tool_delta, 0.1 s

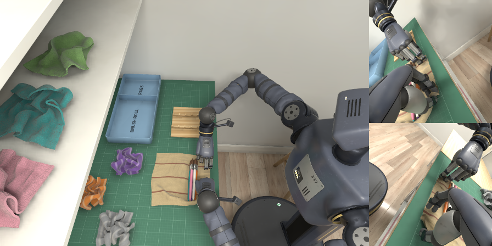R 107 1037 617, 0 100 -2, -5 -2 -100, 43, tips 15 18 124, 24 76 125, 6 76 125, -10 40 66, -22 39 59. L 99 1029 450, 0 100 3, -4 3 -100, 2, tips 15 -39 124, 24 -56 125, 6 -56 125, -10 -41 64, -21 -39 58. Base. Camera 1840, 0 78 63, 100 0 0

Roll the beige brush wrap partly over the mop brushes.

R500500507500500500501t500500500i500500500m500500500r500500499l501500499 L500500500500500500501t500500500i500501500m500500500r500500500l500500500
